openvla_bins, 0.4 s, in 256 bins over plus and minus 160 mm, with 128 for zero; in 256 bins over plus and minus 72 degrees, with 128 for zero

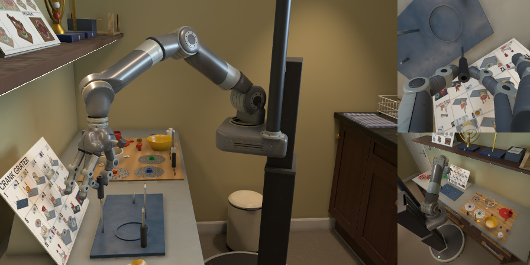R -306 149 1155, -4 97 26, -53 20 -83, 14, tips 0 -20 175, 30 94 176, 0 17 178, -30 95 176. Base. Camera 672, 3 -96 -28

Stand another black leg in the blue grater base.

127 163 138 128 128 128 0 128 128 128 128 128 128 128 128 128 128 128 128 128 128 128
